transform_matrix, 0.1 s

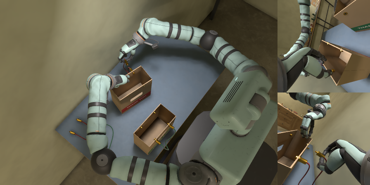R 602 -56 200, -4 46 -89, 43 81 40, 2, tips 15 28 90, 16 47 91, 5 38 52. L 546 44 211, 29 -18 -94, 48 88 -2, 32, tips 13 -17 105, 17 -62 106, 4 -61 105. Base. Camera 172 406 1310, 23 -31 -92, -80 -60 0
right matrix: -0.901 0.433 -0.038 0.602 0.368 0.807 0.462 -0.056 0.230 0.403 -0.886 0.200; gripper: 0.002; thumb: 0.015 0.028 0.090; index: 0.016 0.047 0.091; middle: 0.005 0.038 0.052
left matrix: -0.826 0.481 0.294 0.546 0.447 0.877 -0.177 0.044 -0.343 -0.015 -0.939 0.211; gripper: 0.032; thumb: 0.013 -0.017 0.105; index: 0.017 -0.062 0.106; middle: 0.004 -0.061 0.105
base: 0.000 0.000 0.000

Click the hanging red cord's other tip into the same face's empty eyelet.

right matrix: -0.943 0.316 -0.101 0.599 0.245 0.869 0.429 -0.007 0.223 0.380 -0.897 0.197; gripper: 0.000; thumb: 0.016 0.041 0.083; index: 0.018 0.035 0.083
left matrix: -0.826 0.481 0.293 0.546 0.447 0.876 -0.178 0.044 -0.343 -0.016 -0.939 0.211; middle: 0.004 -0.062 0.105
